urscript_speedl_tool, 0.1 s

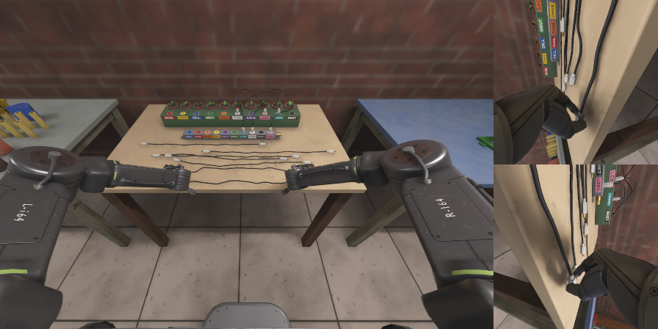R 280 587 454, 71 70 1, -1 0 100, 1, tips 13 30 104, 14 51 105, 5 37 56, -8 34 50, -18 34 45. L -338 587 450, -70 71 -1, 1 0 -100, 2, tips 13 -28 104, 13 -49 105, 6 -37 56, -8 -33 50, -18 -33 46. Base. Camera 1407, 0 73 68, 100 0 0

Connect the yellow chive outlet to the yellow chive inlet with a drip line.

speedl(in_tool([-0.041, 0.024, -0.189, 0.05, 0.47, 0.35]), a=5) # right
rq_move(255) # right
set_thumb([0.000, -0.021, 0.010]) # right
set_index([-0.008, 0.028, 0.019]) # right
set_middle([0.000, 0.000, 0.000]) # right
set_ring([0.000, 0.010, -0.006]) # right
set_little([-0.002, 0.003, -0.011]) # right
speedl(in_tool([-0.086, -0.044, -0.144, -0.06, 0.48, -0.35]), a=5) # left
rq_move(255) # left
set_thumb([0.000, 0.000, 0.000]) # left
set_index([0.000, 0.000, 0.000]) # left
set_middle([0.000, -0.001, -0.014]) # left
set_ring([0.001, 0.001, -0.012]) # left
set_little([0.000, 0.000, 0.000]) # left
set_base([0.000, 0.000, 0.00])
